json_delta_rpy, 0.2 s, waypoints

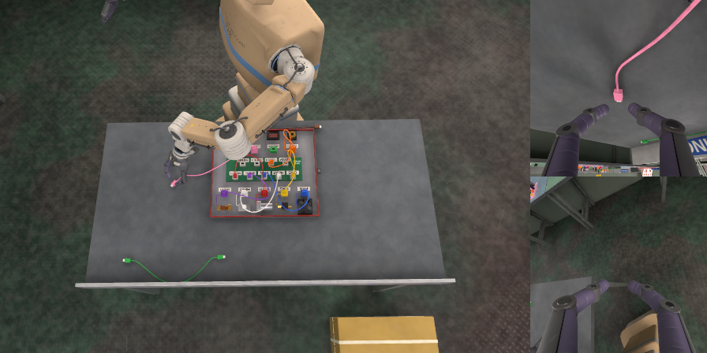R 463 -351 283, 59 2 -81, -53 -74 -41, 27, tips 0 -22 146, 0 21 147. L 531 241 41, 47 14 -87, -28 96 0, 27, tips 0 22 146, 0 -22 146. Base. Camera 467 844 1437, -16 -30 -94, -87 50 0

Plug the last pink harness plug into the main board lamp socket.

{"right": {"position": {"x": 0.1, "y": 0.1, "z": 0.5}, "grip": 0.21, "thumb": {"thumb_x": 0.0, "thumb_y": 0.0, "thumb_z": 0.1}, "index": {"index_x": 0.0, "index_y": 0.3, "index_z": -0.7}}, "left": {"position": {"x": -0.4, "y": 0.3, "z": -18.2}, "rotation": {"roll": 0.3, "pitch": -1.3, "yaw": 1.3}, "grip": 0.17, "thumb": {"thumb_x": 0.0, "thumb_y": -5.0, "thumb_z": 0.0}, "index": {"index_x": 0.0, "index_y": 5.0, "index_z": 0.0}}, "base": {"forward": 0.2, "left": -0.1, "turn_left": 0.0}}
